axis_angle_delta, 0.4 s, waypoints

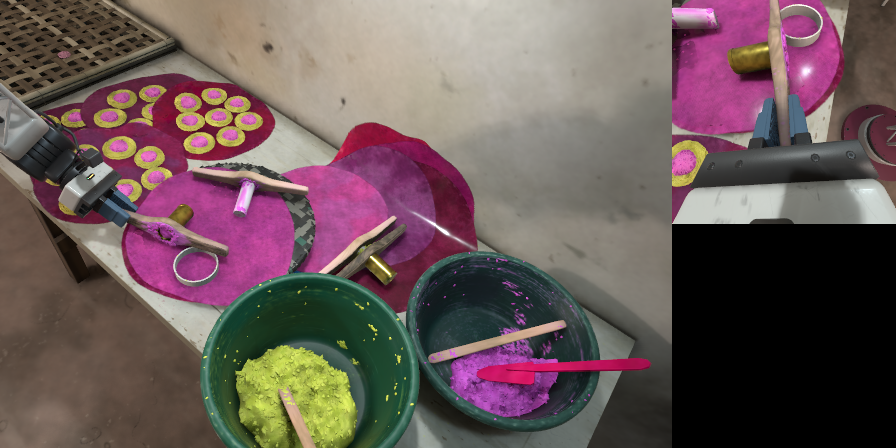R 698 213 75, 24 -84 -49, -92 -35 16, 15. Camera 415 -435 857, 54 34 -77, 63 -77 10

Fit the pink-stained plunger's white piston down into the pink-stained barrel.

position: 0.9 -0.1 -0.1; rotation: -0.24 0.75 -0.62 0.1; gripper: 1.0
